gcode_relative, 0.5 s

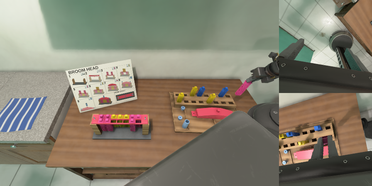R 269 -859 278, 36 -23 -90, -53 -85 1, 13. L 419 473 479, 0 0 -100, 0 -100 0, 110. Base. Head -30 50. Camera 116 -38 809, 56 -32 -77, -50 -87 0

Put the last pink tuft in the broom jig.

T1 G91 G1 X54.6 Y88.7 Z35.4 A0.2 B-0.3 C0.5 S0.0
